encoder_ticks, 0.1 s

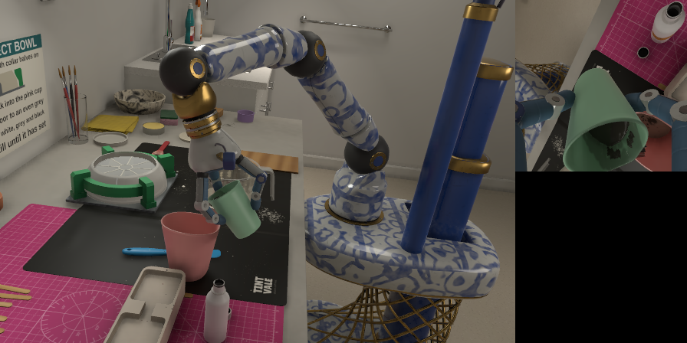R joints -25 38 35 65 0 94 58, 352 390 167, -40 3 -92, 92 -2 -40, 60, tips 0 -38 142, 28 18 140, -37 23 146. Torso joints 379. Base. Camera 294 1059 549, 3 -91 -41, -99 -8 10
1759,2484,2441,2784,2043,3121,2703,60,0,-38,142,28,18,140,-37,23,146,379,0,0,2048

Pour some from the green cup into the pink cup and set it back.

1759,2484,2441,2783,2044,3123,2703,45,0,-20,135,11,6,132,-12,8,138,379,0,0,2048
